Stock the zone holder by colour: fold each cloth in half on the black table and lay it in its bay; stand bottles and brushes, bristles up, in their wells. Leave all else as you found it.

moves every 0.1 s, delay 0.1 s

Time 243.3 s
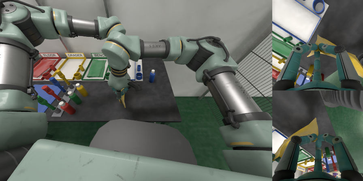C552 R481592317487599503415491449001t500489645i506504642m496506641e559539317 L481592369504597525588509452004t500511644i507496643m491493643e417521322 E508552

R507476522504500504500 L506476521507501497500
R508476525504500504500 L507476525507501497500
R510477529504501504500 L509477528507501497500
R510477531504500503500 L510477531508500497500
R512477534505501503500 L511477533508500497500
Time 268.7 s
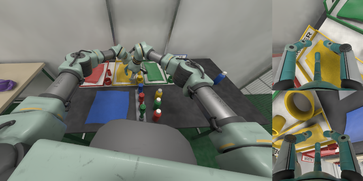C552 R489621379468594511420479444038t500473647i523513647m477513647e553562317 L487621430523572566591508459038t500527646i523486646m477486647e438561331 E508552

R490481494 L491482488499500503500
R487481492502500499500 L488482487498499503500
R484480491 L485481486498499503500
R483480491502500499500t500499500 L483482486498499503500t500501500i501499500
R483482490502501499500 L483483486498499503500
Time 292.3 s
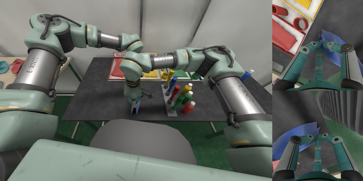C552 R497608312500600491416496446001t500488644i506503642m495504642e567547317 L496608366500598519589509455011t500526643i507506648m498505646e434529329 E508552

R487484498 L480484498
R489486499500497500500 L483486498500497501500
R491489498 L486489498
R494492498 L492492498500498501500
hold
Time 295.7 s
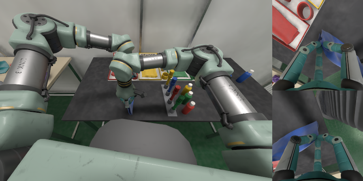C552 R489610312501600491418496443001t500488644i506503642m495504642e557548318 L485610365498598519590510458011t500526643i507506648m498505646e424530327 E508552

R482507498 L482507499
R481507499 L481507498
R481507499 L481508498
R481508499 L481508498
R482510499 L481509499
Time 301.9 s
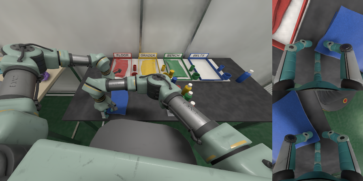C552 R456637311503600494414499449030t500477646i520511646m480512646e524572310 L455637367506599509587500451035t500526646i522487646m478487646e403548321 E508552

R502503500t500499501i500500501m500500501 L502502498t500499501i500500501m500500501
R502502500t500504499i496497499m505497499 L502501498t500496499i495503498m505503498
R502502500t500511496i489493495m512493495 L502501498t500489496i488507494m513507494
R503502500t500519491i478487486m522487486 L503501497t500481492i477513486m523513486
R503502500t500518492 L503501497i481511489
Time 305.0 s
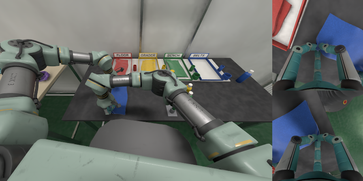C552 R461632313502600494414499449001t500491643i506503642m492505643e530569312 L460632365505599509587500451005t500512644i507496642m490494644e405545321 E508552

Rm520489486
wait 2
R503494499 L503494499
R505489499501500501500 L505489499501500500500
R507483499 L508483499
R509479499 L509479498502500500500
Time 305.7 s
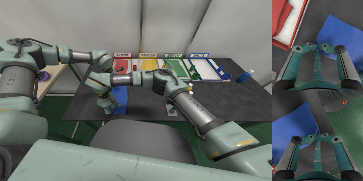C552 R462630313502600494414499448001t500491643i506503642m492505643e531567313 L461630365505599510587500451005t500512644i507496642m490494644e405543321 E508552

R511476499501501501500 L511475498
R512473499 L511473498
R512472499501500501500 L512471499501500500500
R512470499501500501500 L512470499502500500500
R513469499502500501500 L513469499503500500500
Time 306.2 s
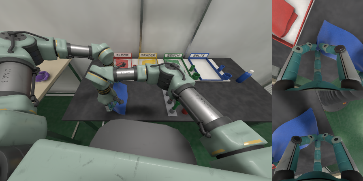C552 R466620313500600496414498449001t500491643i506503642m492505643e536561315 L465619365505599512587501451005t500512644i507496642m490494644e406538321 E508552

R513467499503500502500 L513467500504500499500
R514464501504500502500 L514464501505500499500
R515462502504500503500 L514462502505500499500
R515461504505500503500 L515460503505500499500
R515462505505500503500 L514461505505499499500
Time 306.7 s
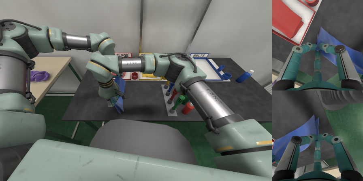C552 R471606314497600501414498449001t500491643i506503642m492505643e543552317 L470606366507598518587503451005t500512644i507496642m490494644e408530320 E508552

R515464506504500503500e518482502 L515463506505500499500
R515466507504500503500 L514466507506500499500
R515469508504500503500 L514470508506500500500
R515472510505500503500 L515472510507500499500
R516474513505500503500m520488486 L515474513507500499500
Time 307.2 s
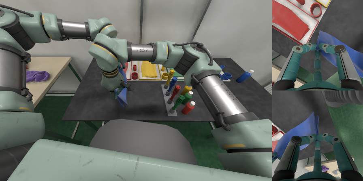C552 R476593318493600507414497449001t500491643i506502642m492505643e550544318 L475593369507596525587506452005t500512644i507496642m491494644e411523320 E508552

R516475517506500504500 L516475517507500499500i483510488
R517476521506500504500 L516475521507500499500
R517476525506500504500 L516476525507500499500
R517476529506500504500i482491487 L517476528507500499500
R517476531505500504500 L517476530508499499500
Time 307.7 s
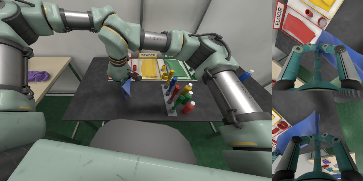C552 R482583327488598514414497449001t500491644i506502642m492504644e558539317 L481583379509594534588509453005t500512644i507496642m491494644e417520321 E508552

R517477533506500504500 L517476532508500499500
R518478534505500503500 L517477534508500499500
R517478536506500503500 L517478536507500499500
R517478537506500504500 L516479537507500499500
R517480538506500504500 L516480537507500499500
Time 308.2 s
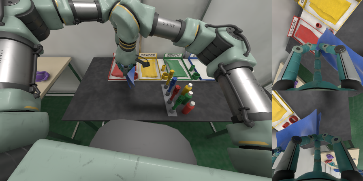C552 R489575342483596521414496448001t500491644i506502642m492504644e566534316 L488575393510590543588512454005t500512644i507496642m491494644e426518324 E508552

R517481538506500504500 L516481537508500499500
R516482538506500504500 L516482537508500499500
R515482538506500504500i482491487 L515483537508499499500
R515484537506500504500 L514484536507499499500
R514485536506500504500 L513485535507499499500
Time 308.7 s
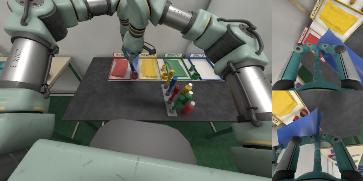C552 R494568358478593529415495448001t500491644i506502642m492504644e570532315 L494568409511585552588515456005t500512644i507496642m491494644e439520327 E508552

R513487534506501504500 L512487533507500499500
R512488532506501504500 L511488532508500499500
R511490529506500504500 L509490528508500499500
R510492526506500504500 L508492526508500499500
R508494523506500504500 L507493522508500499500
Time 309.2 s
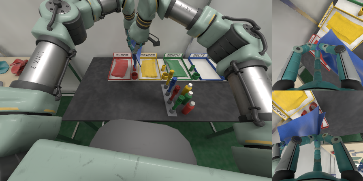C552 R499564371473589535415495448001t500491644i506502642m492504644e572533315 L498564423512580559589518457005t500512644i507496642m491494644e451524328 E508552

R507495519506500503500 L506495518507500499500
R504496512 L504497511
hold
L501498499502500500500
hold
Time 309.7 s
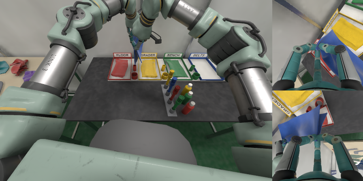C552 R500563377470587540415495448001t500491644i506502642m492504644e572534315 L500563428513576564589520458005t500512644i507496642m491494644e457526329 E508552

R500499498
hold
hold
hold
hold
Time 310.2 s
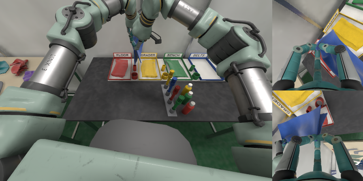C552 R500563377470587540415495448001t500491644i506502642m492504644e572534315 L500562429513575564589520459005t500512644i507496642m491494644e457526329 E508552

L499499495
hold
hold
hold
hold
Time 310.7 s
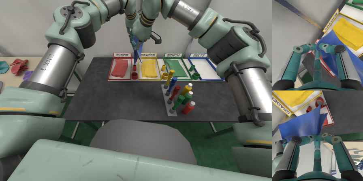C552 R500563377470587540415495448001t500491644i506502642m492504644e572534315 L499562428513575564589520459005t500512644i507496642m491494644e456526329 E508552

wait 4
B501496500
B502490499
B504482499
B506476499
B508469499
R503499499500500501500 B509463498
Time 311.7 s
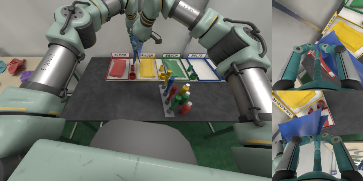C552 R501563377471587540415495448001t500491644i506502642m492504644e576534315 L500562428513575564589520458005t500512644i507496642m491494644e459526329 E508552

B510458498
B511453498
B513447498
B514442498
B515439498
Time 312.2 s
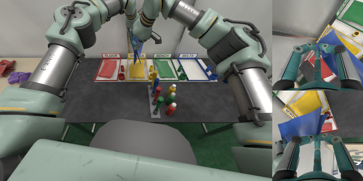C552 R501563377470587540415495448001t500491644i506502642m492504644e577534315 L500562428513575564589520459005t500512644i507496642m491494644e460526330 E508552

B516435497
B516432497
B517429497
B517427497
B518426497
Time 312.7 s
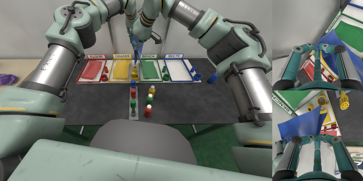C552 R500563377470587540415495448001t500491644i506502642m492504644e577534315 L500563428513575564589520458005t500512644i507496642m491494644e460526329 E508552

B518426497
B518425496
B517426496
B517427497
B517429497
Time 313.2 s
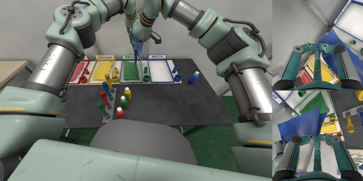C552 R500563377470587540415495448001t500491644i506502642m492504644e576534315 L499563428513575564589520458005t500512644i507496642m491494644e459526329 E508552

B517432497
B516435497
B515438498
B514442498
B513447498
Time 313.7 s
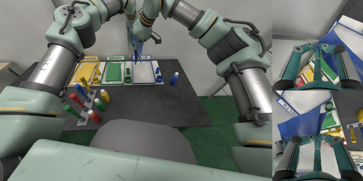C552 R500563377470587540415494448001t500491644i506502642m492504644e575534315 L499563428513575564589521459005t500512644i507496642m491494644e458526329 E508552

B511452498
B510458498
B509464498
B507470499
B506476499
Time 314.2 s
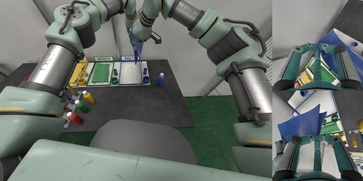C552 R500563377470587540415494448001t500491644i506502642m492504644e573534315 L499562428513575564589521459005t500512644i507496642m491495644e456526329 E508552

B504482499
B503489499
hold
hold
hold
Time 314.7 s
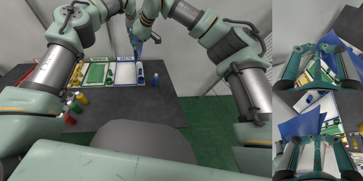C552 R500563377470587540415494448001t500491644i506502642m492504644e571534315 L499562428513575564589521459005t500512644i507496642m491495644e454526329 E508552

hold
hold
hold
L501499497
hold
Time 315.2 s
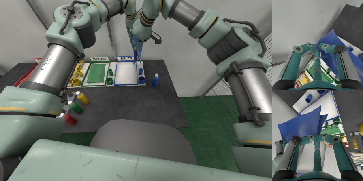C552 R500563377470587540415495448001t500491644i506502642m492504644e572534315 L499563428513575564589520459005t500512644i507496642m491495644e456526329 E508552

hold
hold
hold
hold
hold
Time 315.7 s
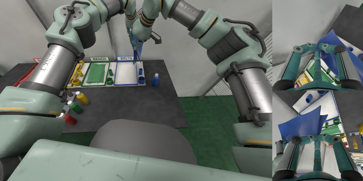C552 R500563377470587540415495448001t500491644i506502642m492504644e573534315 L499563428513575564589520459005t500512644i507496642m491495644e456526329 E508552

hold
hold
hold
hold
hold
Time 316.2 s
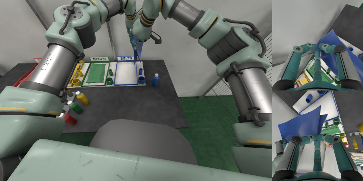C552 R500563377470587540415495448001t500491644i506502642m492504644e573534315 L499563428513575564589520459005t500512644i507496642m491495644e456526329 E508552

hold
hold
hold
hold
hold
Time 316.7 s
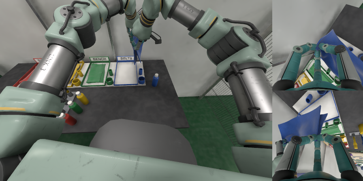C552 R500563377470587540415495448001t500491644i506502642m492504644e572534315 L499563428513575564589520459005t500512644i507496642m491495644e456526329 E508552

hold
hold
hold
hold
hold
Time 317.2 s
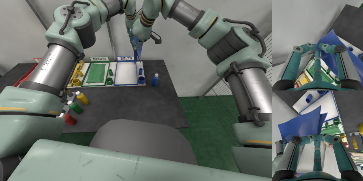C552 R500563377470587540415495448001t500491644i506502642m492504644e572534315 L499563428513575564589520459005t500512644i507496642m491495644e456526329 E508552

hold
hold
hold
hold
hold
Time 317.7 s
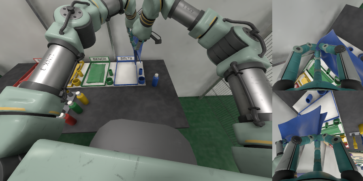C552 R500563377470587540415495448001t500491644i506502642m492504644e572534315 L499563428513575564589520459005t500512644i507496642m491495644e456526329 E508552

hold
hold
hold
hold
hold
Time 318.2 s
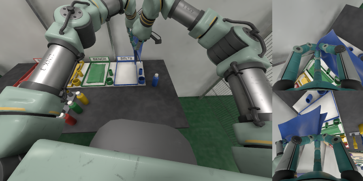C552 R500563377470587540415495448001t500491644i506502642m492504644e572534315 L499563428513575564589520459005t500512644i507496642m491495644e456526329 E508552

R499506500 L498506498
R499514501500499500500 L497514500501499500500
R498523502 L495523501
R497527504 L494528503501498501500
R497530504501499500500 L494530503
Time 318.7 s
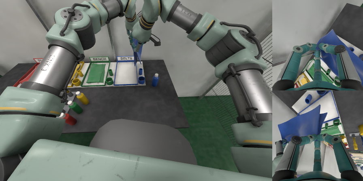C552 R500567378470587540415495447001t500491644i506502642m492504644e572538316 L498567429512575565589521459005t500512644i507496642m491495644e454529330 E508552

R497532504 L494532503500498501500
R497533503501498499500 L494533502
R497534504 L493534502501498500500
R496535504 L493535502501498500500
R496535504500499500500 L493535502
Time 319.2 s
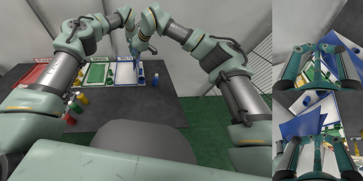C552 R498581380470587540416496445001t500491644i506502642m492504644e572547316 L496581431510575565590522462005t500512644i507496642m491494644e453537331 E508552

R496534503500499500500 L493534502501498501500
R496533502 L493533501
R496530501501499500500 L494531500501498501500
R496528500501499500500 L495529499
R497526499 L495526498
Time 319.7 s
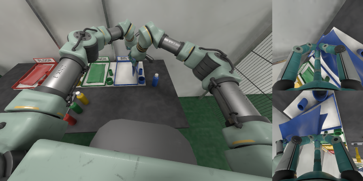C552 R497594381469587539417496444001t500491644i506502642m492504644e571554317 L493594433508575566590523464005t500512644i507496642m491494644e453543332 E508552

R497524498m521489485 L496524497
R497523498 L496522497
R496521498 L496521496
R496519498 L495518496
R496516498 L495516496
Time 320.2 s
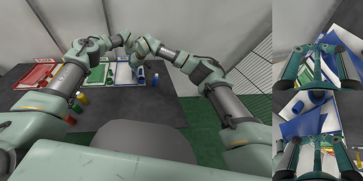C552 R495605382469587540417496444001t500491644i506502642m492504644e569562316 L491605433507574566591523465005t500512644i507496642m491494644e452550333 E508552

R494513498 L494513496
R493511498 L493510496
R491509498 L490508497
R489507498 L488507496
R487506498 L486507496
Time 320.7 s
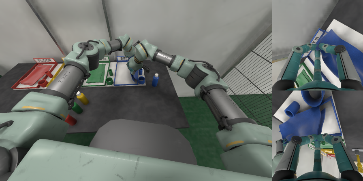C552 R492611381469587540417496444001t500491644i506502642m492504644e566566316 L489611433507574566591523464005t500512644i507496642m491494644e449553333 E508552

R486506497500499500500 L486506496
R486506497 L485506496
R485507497 L485506496
R485508497 L485507496
R485509498 L485508496
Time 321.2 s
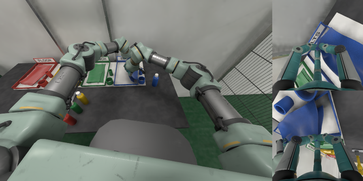C552 R487613381469587539418496443001t500491644i506502642m492504644e562567316 L483614432507574566591523465005t500512644i507496642m491494644e445554333 E508552

R484510498 L484509496
R484510498 L483510496
R484511497 L483511496
R484511497 L483512496
R485512497 L485512496
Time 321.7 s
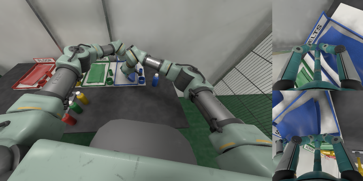C552 R480619381469587539418496443001t500491644i506502642m492504644e555570316 L476619432507574566591523465005t500512644i507496642m491494644e438556332 E508552

R485512497 L486511496
R487512498 L486511497
R487512497 L487511496
R488512497 L488512496
R488512497 L488512496
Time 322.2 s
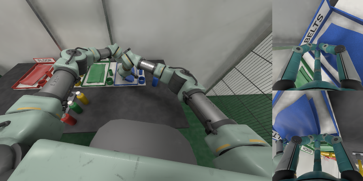C552 R474624380469587539418496443001t500491644i506502642m492504644e548573315 L470624431507574566591523464005t500512644i507496642m491494644e435560331 E508552

R489512497 L489512497
R490512498 L489512497
R490512497 L490512497
R492511498 L491510496
R493508498 L493508497
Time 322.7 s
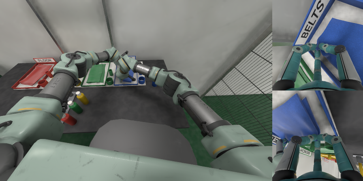C552 R469630380469587539418496443001t500491644i506502642m492504644e543576313 L466630431507574566591523464005t500512644i507496642m491494644e433563330 E508552

R495506498 L495506497
hold
hold
hold
R501499498 Lt500489495i489507493m515509491
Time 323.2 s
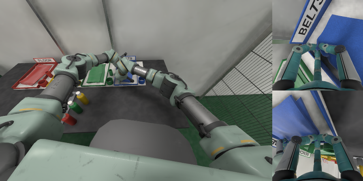C552 R467632380469587539418496443001t500491644i506502642m492504644e541577313 L464632431507574566591523464005t500512644i507496643m491494644e433565330 E508552

Lt500495498i496503498m508505496
hold
Li495503497
hold
R501497498 Lt500494497i494504497
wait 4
L500497497
Rt500513493i485493490m518490488 L500497498t500494498
R500498498t500509495i489495493m514492491 L500496498t500495498i496502498m507504496
